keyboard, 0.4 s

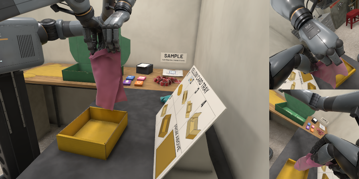R -159 114 725, -1 100 1, 40 0 92, 0, tips 15 39 123, 24 54 125, 6 55 125, -13 49 121. L -84 98 692, -1 100 0, 39 0 92, 0, tips 16 -37 125, 24 -53 126, 6 -52 126, -13 -47 121. Base. Camera 444, 0 35 93, 100 -1 0

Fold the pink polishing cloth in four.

-
